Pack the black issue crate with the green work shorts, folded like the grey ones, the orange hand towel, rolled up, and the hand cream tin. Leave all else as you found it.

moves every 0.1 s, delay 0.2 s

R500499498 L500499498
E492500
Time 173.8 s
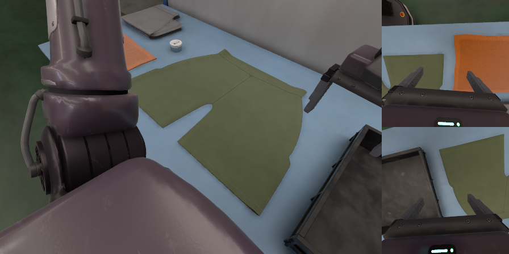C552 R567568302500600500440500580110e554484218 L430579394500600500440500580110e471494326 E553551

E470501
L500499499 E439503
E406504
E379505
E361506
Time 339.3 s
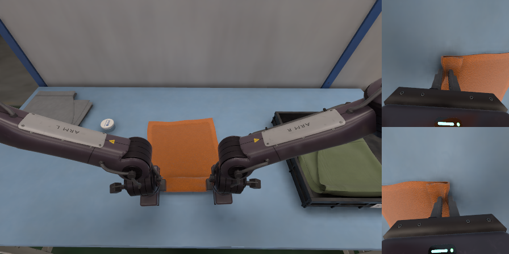C549 R522659317498595531504531405014e584551304 L469659315499595531495469595014e408551299 E500549

R500500497507500500500 L500499497506500500500
R500500497505500500500 L500500497505500500500
R500500497504500500500 L500500497504500500500
hold
L501500498501500500500e499504500
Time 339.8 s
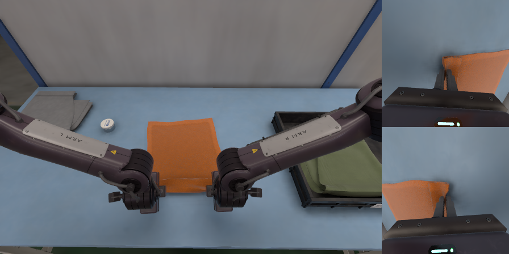C549 R522660316498591542504542409005e583552305 L469659314498591542495458591006e410553300 E500549

hold
hold
hold
R500498498 L500499499499500500500
R501495495495500500500e503492499 L500495495495500500500e492501497
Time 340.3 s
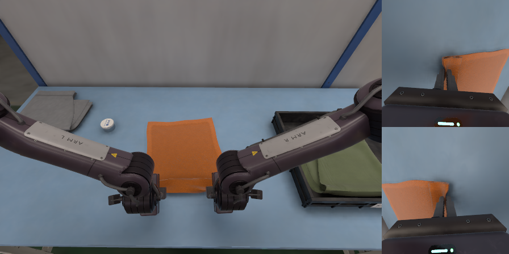C549 R522659316498590543504543410005e582553305 L470659314498590544495456590006e410554300 E500549

R501491492489500500500 L500491492490500500500
R500489491487500500500 L500490490487500499500
R500489491487500499500 L500489490487500499500
R501489491487500499500 L501488490487500500500
R501489491487500500500 L501489490487500500500
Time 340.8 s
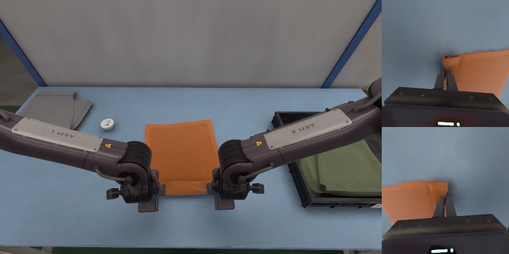C549 R522656313498596529505529404005e585549304 L470656311499596529495471596006e406553298 E500549

R501491492488500500500 L500491492487500500500
R500493493488500499500 L500493493488500499500
R500494494488500499500 L501494493489500499500
R500494494489500500500 L500494494488500500500
R501493493489500500500 L500493494488500500500
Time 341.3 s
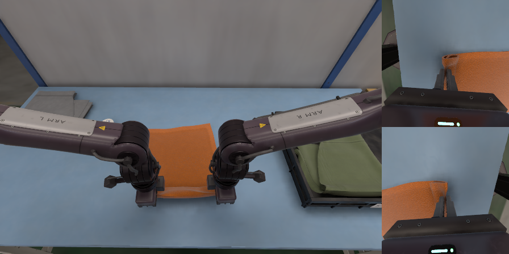C549 R522651309499600505505505400005e587546303 L470651307500600506495494600006e404549297 E500549

R501493494489500499500e495496502 L501493494489500500500e503493502
R500496496493500499500 L501496496493500500500e505492503
Le503496502
hold
hold
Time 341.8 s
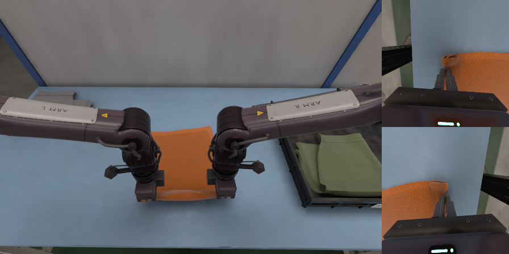C549 R522648307500599488505488401005e586544303 L470648304501599488495512599006e405547297 E500549

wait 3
R500500500
hold
L500499498
hold
hold
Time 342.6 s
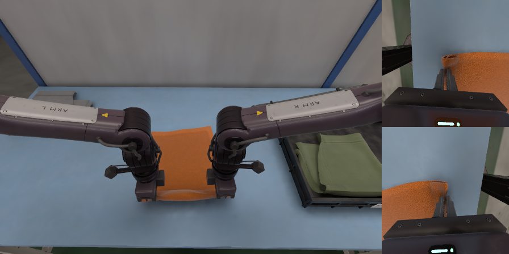C549 R522648307500599488505488401005e586544303 L470648304501599488495512599006e406546297 E500549

R501499501493499500500 L500500502494500499500
R501499503486499499500 L499500504487500499500
R500499504484499499500 L499499505484500499500
R500499504484500499500 L500499504484500499500
R500498503484500499500 L500499503485500500500
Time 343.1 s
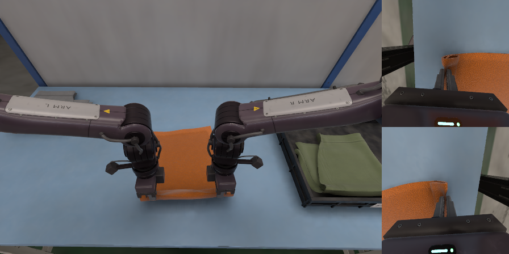C549 R522648308501598478506478403005e584545304 L470648306501598479495521598006e407547298 E500549

R500498503485500499500 L500498502485500500500e524497511
R500499503485500499500e469502508 L500498502485500499500
R501499504486500499500e464497507 L500498504486500499500e528500510
R500499508491500500500 L500500506490500500500
R499500509496500500500 L500500509496500500500
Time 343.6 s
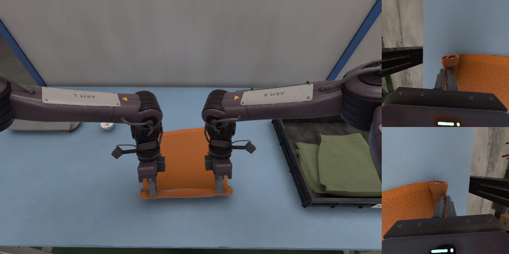C549 R522648310503586450505450414005e572548307 L470648308503587451495549587006e416548303 E500549

R500501509498500500500 L500502509498500500500
R500502509 L499502509e517499504
R500502509499500500500 L499502509499500500500e520496503
R500502509498500499500 L499501509499500500500
R500500506e481500501 L500500505
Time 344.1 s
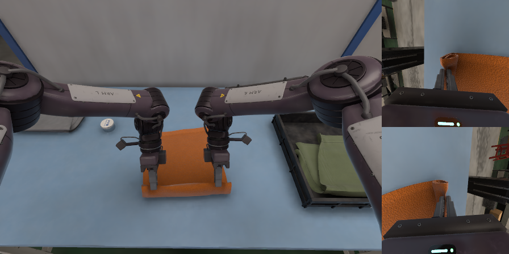C549 R522649316503581442505442419005e561548309 L469649313504581442496558581006e426548306 E500549

R500499501
hold
hold
hold
hold
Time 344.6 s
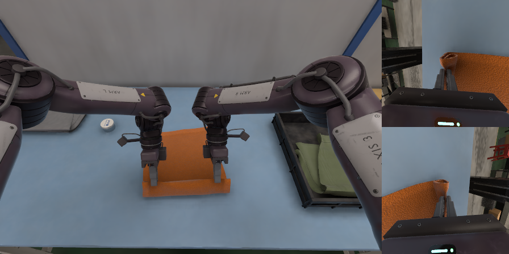C549 R522649318504580440504440420005e556548309 L469649315504581441496559581006e430547306 E500549

hold
R501499497
hold
hold
hold
R500499496500500501500 L500498495498500500500
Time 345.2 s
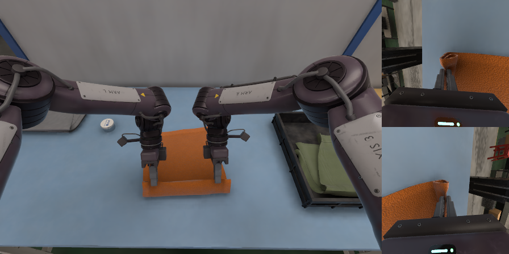C549 R522649318504580440504440420005e556548309 L469649315504581441496559581006e430547306 E500549

R500497492499500501500 L500497492
R500496491 L500497491498501501500
R501497491499500500500 L500496490
R501499491498500500500 L501498490499500500500
R501500491 L501500491
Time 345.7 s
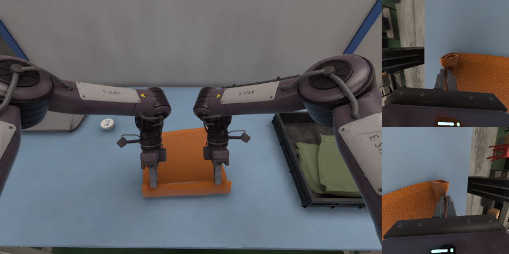C549 R522648316503580440505439421005e558547309 L469648313503579439496561579006e430547306 E500549

R500501491499500500500 L500501491498500500500
R500501492499500500500 L500501492498500500500
R501502495 L501503495
R501504499 L501504498
R501505501 L500504500
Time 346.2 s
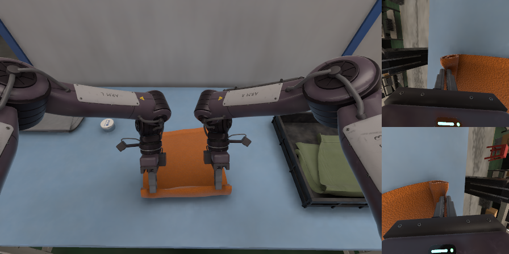C549 R522649312503578438505438422005e560548309 L469648309503578437496563577006e428548306 E500549

R500504501 L500503502
R500502503 L500503504
R500501505501500500500 L500502505501500500500
R500502506 L499501506502500500500
R500502506502500500500 L499501506
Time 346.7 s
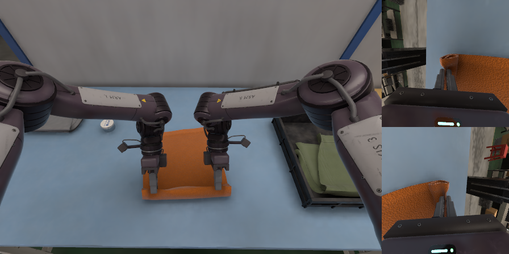C549 R522651314503578437505437422005e559550309 L470651310503577437496563577006e430550306 E500549

R500501506 L499502507501500500500
R500501507502500500500 L500502507502500500500
R500503506 L500503507502500500500
R500505506502500500500 L500504507502500500500
R500505507502500500500 L500505506502500500500
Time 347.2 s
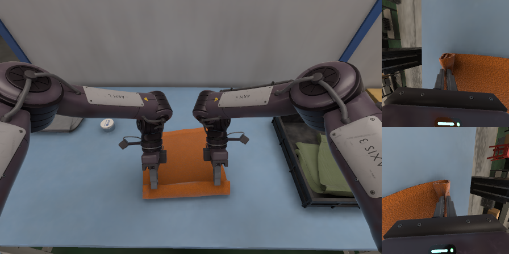C549 R522652318503580440505440420005e556550309 L469652314503579439496561579006e431550307 E500549

R500505507503500500500 L500505507503500501500
R500505507 L499505507503500501500
R500504507502500500500 L499504507502500500500
R500502503 L500502503
R501500499501500500500 L500501500501500500500
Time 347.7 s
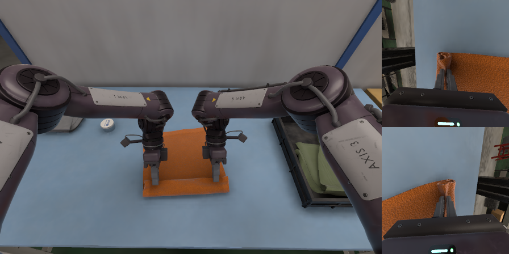C549 R521655323503582443505443418005e553553309 L469655319503582442495558582006e434552307 E500549

hold
hold
R500500498
hold
R501499498500500500514 L500498499500500500514
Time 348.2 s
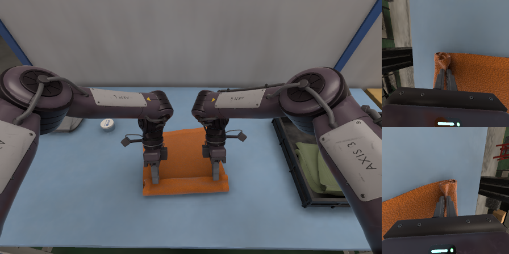C549 R521656324503583444505444417005e552553309 L469656320503582443496557582006e434552307 E500549

R501497498 L501497499501500500500
R501497499501500500521 L501496498502499500521
R501498499502500500500 L500497498502499500500
R500498498502501500528 L500498499502500500523
R500498498502500500500 L500498499502500500500
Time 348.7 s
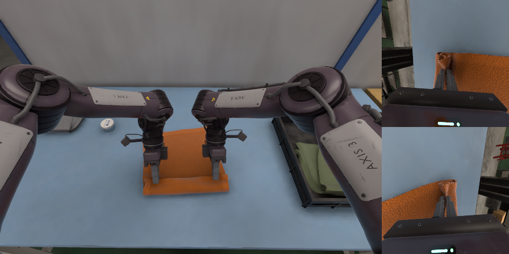C549 R521655324503583444505444417005e553552309 L469655320503583444495556583010e433551307 E500549

R501498499502500500506 L500498499502500500507
R501498499502500500500 L500498499502500500500
R500498499502500500507 L500498499502500500507
R500498499502500500500
R501498498502500500500 L500499499502500500500
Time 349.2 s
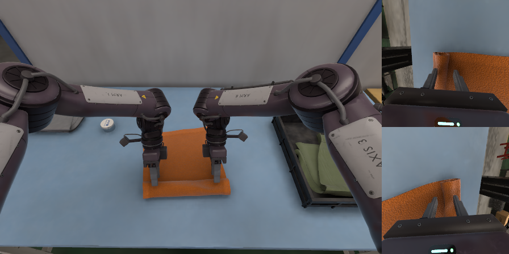C549 R521655324503585447505447415039e556551309 L469654321503585447495553585040e430550306 E500549

R501499498 L501498499
R501498499504500500504 L500497499504500501504
R500496500508500500500 L500496500508500501500
R501494500510500501500 L500494500510500500500
R500493500511500501500 L500493500511500500500e485489495
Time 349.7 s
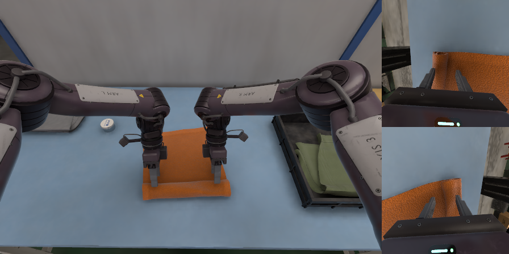C549 R521654324503587451505451413050e559549309 L469654321503587451495549587051e428549306 E500549

R500495499510501502500 L500495499510500499500e487490495
R500497498507501504500 L500497498507499497500e487495495
R501498497505501507503 L500498498506499494503
R501498496506502510500 L500498497508498491500
R500497494508502512506 L501497495509498489506
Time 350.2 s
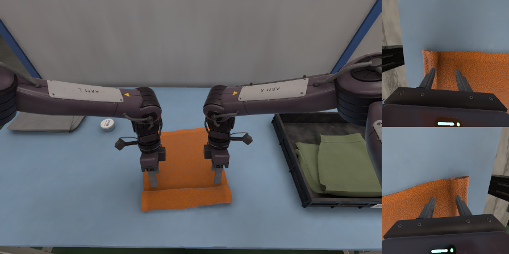C549 R521652325499595468506468406050e572545307 L469652321504594467495533594051e418544303 E500549

R500497493509502512500 L500496494509498489500
R500497494509502512503 L500496494510498489500
R500497495508502512500 L501497495510498488500
R500496495508502512503 L501497496509498488506
R500496495508502512500e529505480 L500496496509498489500
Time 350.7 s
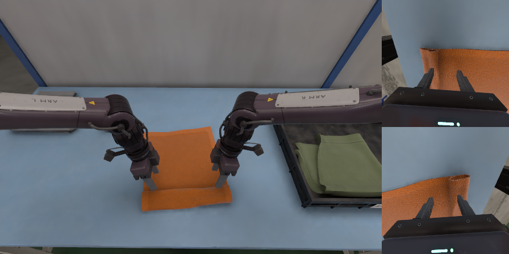C549 R521651323478596482507483402059e592546300 L469651319523596484496517598057e400545293 E500549

R501496495507502511503e524504481 L500496496509498490503
R501497496506502509500e518505484 L500497496507498492500
R500498498504501505500 L500498497504499495500
R500499499
hold
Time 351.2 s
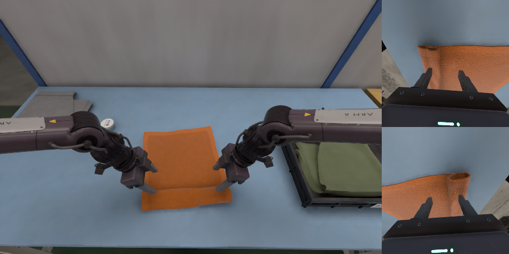C549 R522649321458591496506498400065e607548290 L469649318542591501494501600066e386548280 E500549

hold
hold
R501499494501500499492 L500499495501500502495
R502499490502500497485 L500499491501500504490
R502500486504501495500 L500500487502499506500
